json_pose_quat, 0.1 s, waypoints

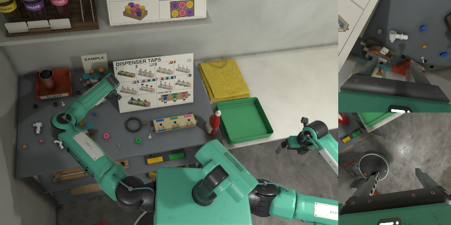R 308 -463 340, 0 0 -100, 0 -100 0, 110. L 743 481 140, 36 40 -84, -71 71 4, 88. Base. Camera -196 209 1453, 52 -8 -85, 0 -100 10
{"right": {"position": [0.308, -0.463, 0.340], "rotation": [0.000, -1.000, 0.000, 0.001], "gripper": 0.110}, "left": {"position": [0.743, 0.481, 0.140], "rotation": [0.250, -0.362, 0.889, 0.123], "gripper": 0.088}, "base": [0.000, 0.000, 0.000]}

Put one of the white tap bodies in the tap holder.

{"right": {"position": [0.308, -0.464, 0.340]}, "left": {"position": [0.747, 0.489, 0.090], "rotation": [0.277, -0.386, 0.872, 0.121]}}
